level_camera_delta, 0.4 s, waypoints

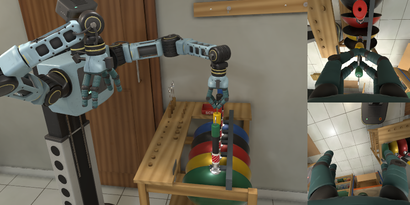R -188 354 888, 0 100 0, 46 0 89, 112, tips 19 -66 131, 19 66 131, -19 66 131, -19 -66 131. L 226 565 1209, -4 100 0, 97 4 -24, 0, tips 19 6 129, 19 -5 129, -19 -8 130, -19 8 130. Base. Camera 847, -3 40 91, 100 8 0

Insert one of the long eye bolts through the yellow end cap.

R500500500500500500500t500500500i500500500m500500500r500500500 L500516500500500500500t500500500i500501500m500503499r500497499 B500500500
